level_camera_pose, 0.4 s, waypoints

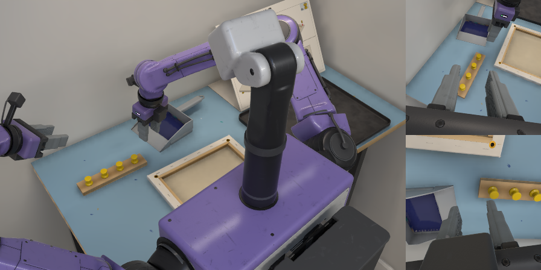R -158 879 975, -12 99 8, -62 -1 -79, 38. L -351 725 791, 44 56 70, 81 10 -58, 38. Base. Camera 1005, 0 68 74, 100 1 0
R460720494488599508438499421038 L412681448544556570581510442038 B500500500

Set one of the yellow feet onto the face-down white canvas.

R447732490500600500438500421038 L413706446521591535579505438038
